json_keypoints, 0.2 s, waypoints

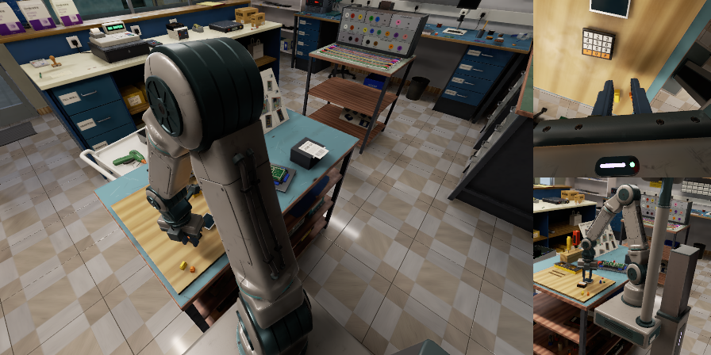R 392 16 87, 0 -1 -100, -83 -55 0, 23. Base. Camera -18 94 703, 51 -49 -70, -69 -72 0
{"arm": {"points": [391.8, 17.1, 207.2, 410.2, 28.2, 87.2, 373.9, 4.3, 87.2]}, "base": [0.0, 0.0, 0.000]}

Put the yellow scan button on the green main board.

{"arm": {"points": [383.9, 49.6, 196.4, 402.8, 59.5, 76.3, 364.1, 39.6, 76.5]}, "base": [0.1, 0.0, 0.000]}
